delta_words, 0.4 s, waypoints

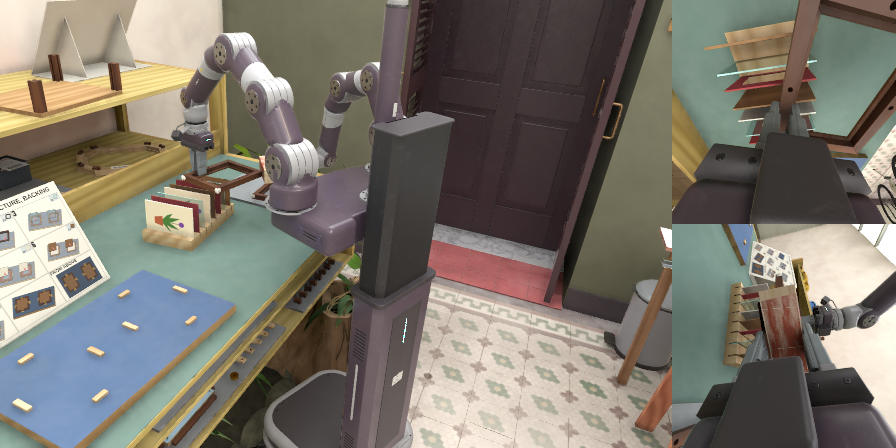R -170 606 1523, -77 1 -64, -1 -100 -1, 49. L -386 600 1465, 0 100 -1, 82 -1 -57, 15. Base. Camera 786, 3 46 89, 100 -6 0

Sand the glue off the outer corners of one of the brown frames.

R left 1 near 13 tipaway 0 close 8 L right 3 up 1 near 1 ccw 1 tipright 1 close 15 B500500500
